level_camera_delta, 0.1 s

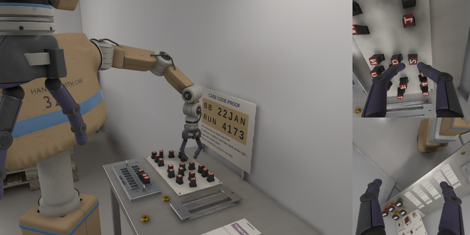R -164 150 304, 0 100 0, 28 0 96, 126, tips 0 -74 146, 0 74 147. L 73 562 1153, 0 100 -1, 95 0 32, 26, tips 0 21 146, 0 -21 147. Base. Camera 630, 0 30 95, 100 0 0

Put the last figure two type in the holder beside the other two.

R500500500500500500500i500500500 L504510503501500499501t500500500i500500500 B500500500
